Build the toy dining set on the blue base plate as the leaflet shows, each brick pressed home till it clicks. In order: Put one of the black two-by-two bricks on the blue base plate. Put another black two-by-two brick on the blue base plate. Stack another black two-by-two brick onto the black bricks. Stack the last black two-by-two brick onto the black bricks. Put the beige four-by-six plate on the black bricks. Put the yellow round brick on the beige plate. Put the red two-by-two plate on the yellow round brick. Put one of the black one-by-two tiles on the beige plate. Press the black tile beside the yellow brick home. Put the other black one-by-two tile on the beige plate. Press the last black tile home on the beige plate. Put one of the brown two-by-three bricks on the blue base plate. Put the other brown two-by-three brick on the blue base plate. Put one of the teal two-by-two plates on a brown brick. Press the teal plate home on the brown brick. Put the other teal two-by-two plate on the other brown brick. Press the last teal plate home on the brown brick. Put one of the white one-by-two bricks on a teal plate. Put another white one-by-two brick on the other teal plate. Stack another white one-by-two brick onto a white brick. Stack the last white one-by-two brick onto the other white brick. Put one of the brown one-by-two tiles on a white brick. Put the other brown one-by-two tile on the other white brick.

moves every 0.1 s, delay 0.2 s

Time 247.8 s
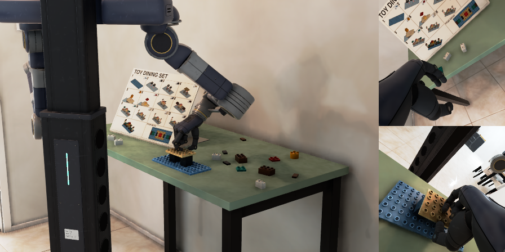C514 R494648757488599494418487445012t517528607i518564608m506545563r490542556l478541551e535591705 L379628814500600500422500437041t515482624i524425626m507425626r490460566l479461560e375618741

hold
Rt500502498i500496498
Rt500501500i500499500
Rt500499500i500501500
Rt500497500i500502500
Rt500496501i500504500
Rt500498500
Rt500499500
hold
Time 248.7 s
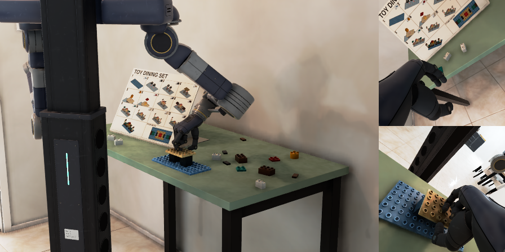C514 R494648757488599494418487445015t517525607i518566608m506545563r490542556l478541551e535591705 L379628814500600500422500437041t515482624i524425626m507425626r490460566l479461560e375618741

R500497499
R500490499
R501483500500502500500i500501500m500499502r500499502l500499501
R503477502500507499500t500501499m500499506r500499504e511485496
R505475503501512499500m500498507l500498505e513482492
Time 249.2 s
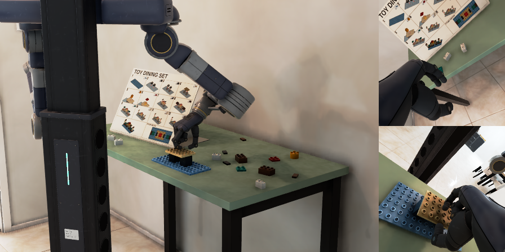C514 R494645757488599494417486445017t517524607i518568608m506545563r490542556l478541551e536591704 L379628814500600500422500437041t515482624i524425626m507425626r490460566l479461560e375618741

R506479504501516499500m500500506r500499506e506491486
R507485504500518499500m500500505e500498484
R507488505500518499500r500499505l501500502
R507490505500518499500m500500502r500500502l501500502
R507492505500518499500m500500501r500500502
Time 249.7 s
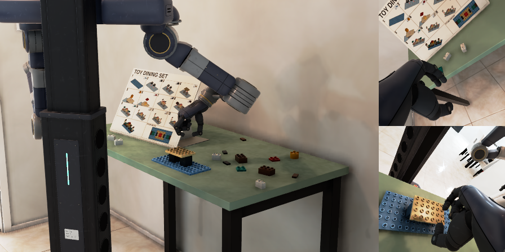C514 R498634759489599498405489470016t517525606i518569608m506543572r490540564l478539556e539585698 L379628814500600500422500437041t515482624i524425626m507425626r490460566l479461560e375618741

R507494505500517499500l500500502
R507494505500517498500
R507494504500518498500
R507495504500518499500e495501485
R507496505500518499500e495500487
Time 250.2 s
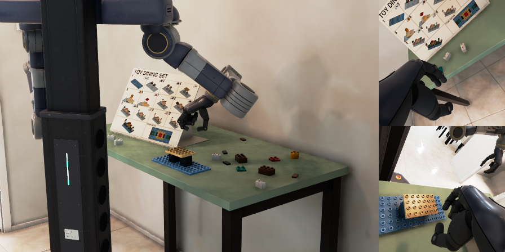C514 R502630763491600501400491503016t517525606i518569608m506543574r490540566l479539559e536586690 L379628814500600500422500437041t515482624i524425626m507425626r490460566l479461560e375618741

R507497505500518499500
R506497505500517499500
R507497505500517498500
R507497505499518498500
R507497505499518499500
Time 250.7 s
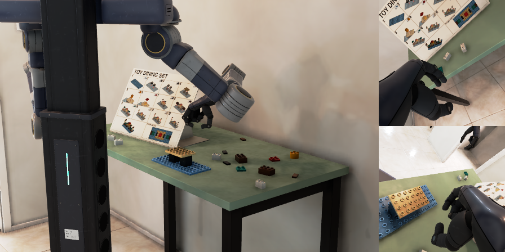C514 R507628766494600503407493537016t517525606i518569608m506543574r490540566l478539559e533588683 L379628814500600500422500437041t515482624i524425626m507425626r490460566l479461560e375618741

R507497505500518499500
R507498505500517499500e495501491
R506498505499517499500
R507498505499518499500
R507499505499518499500
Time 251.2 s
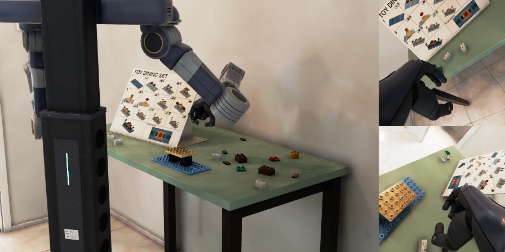C514 R511627769497600503425496566016t517525606i518569608m506543574r490540566l478539559e529589677 L379628814500600500422500437041t515482624i524425626m507425626r490460566l479461560e375618741

R507499505499518499500
R507499505499517499500
R506500505499516499500
R506501505499516499500
R505501503499513500500
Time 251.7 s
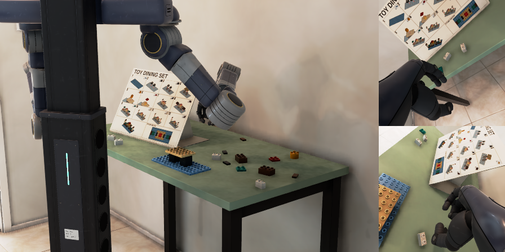C514 R516627772500600501452499588016t517525606i518569608m506543574r490540566l478539559e525592675 L379628814500600500422500437041t515482624i524425626m507425626r490460566l479461560e375618741

R503501502500508500500
R501500501500504500500
hold
hold
hold
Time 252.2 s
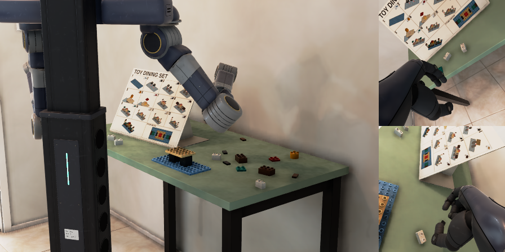C514 R518628774500600500468500595016t517525606i518569608m506543574r490540566l478539559e523594675 L379628814500600500422500437041t515482624i524425626m507425626r490460566l479461560e375618741

hold
R500500499
R500501498
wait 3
B499499495
B495498481
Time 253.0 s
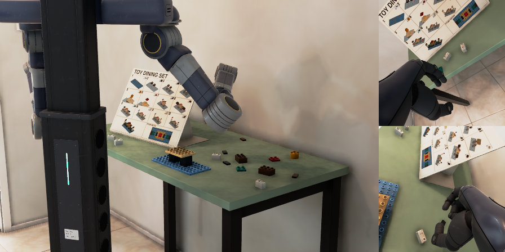C514 R518628773500600500468500595016t517525606i518569608m506543574r490540566l478539559e523594675 L379628814500600500422500437041t515482624i524425626m507425626r490460566l479461560e375618741

B490497463
B486495449
B483494441
B483494438
B484495442
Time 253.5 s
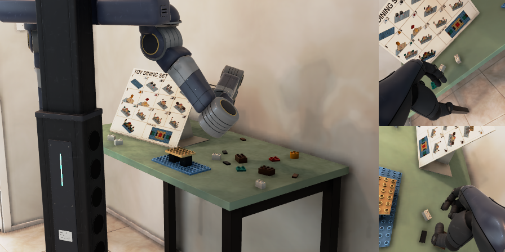C514 R526628756500600500480500598016t517525606i518569608m506543574r490540566l478539559e519594660 L393628814500600500415500448041t515482624i524425626m507425626r490460566l479461560e379618741

B487496452
B491497467
B496499485
hold
hold
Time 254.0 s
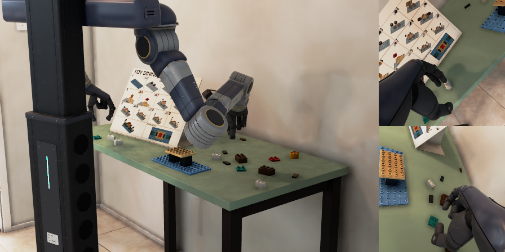C514 R534628728500600501498499600016t517525606i518569608m506543574r490540566l478539559e509594633 L414628809500600500407500464041t515482624i524425626m507425626r490460566l479461560e388618740

hold
hold
hold
Rt500500501i499500501m500500501
Rt501496507i499506509m499501509
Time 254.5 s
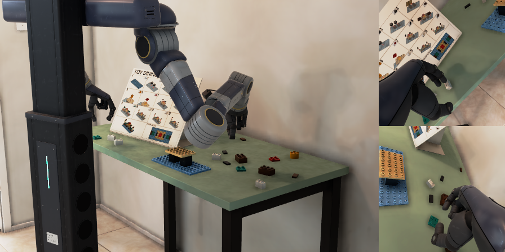C514 R534628729500600500498500600016t517525606i518569608m506543574r490540566l478539559e509594633 L413628809500600500407500464041t515482624i524425626m507425626r490460566l479461560e388618740

Rt501484515i501519516m498510530
Rt499471516i503530514m499538546
Rt499469509i504529506m500559539
Rt498479501i506516500m502545520
Rt498490499i505506499m502526502
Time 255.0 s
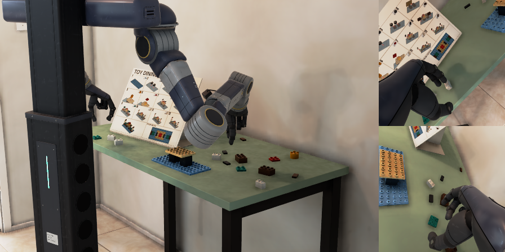C514 R534628729500600500498500600062t517503624i518595625m504565616r490540566l478539559e509594633 L414628809500600500407500464041t515482624i524425626m507425626r490460566l479461560e388618740

Ri503501500m501511499
hold
hold
hold
R505498504500502500500t500511501i500494501m500492500
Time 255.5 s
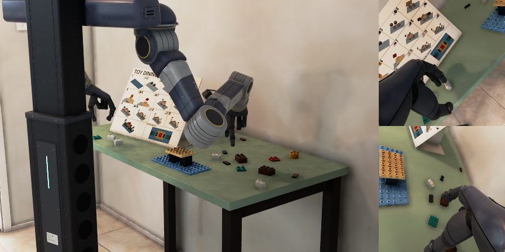C514 R534628729500600500498500600096t515488623i524606624m506606625r490540566l478539559e509594633 L414628809500600500407500464041t515482624i524425626m507425626r490460566l479461560e388618740

R512496509500505500500t500517501i500488501m500487500
R521496515500509500500t500515501i500487501m500487501
R528498520500512500500t500512500i500489500m500488500
R533499523500514500500t500514500i500489500m500488500
R535500524500515499500t500513500i500490500m500488500
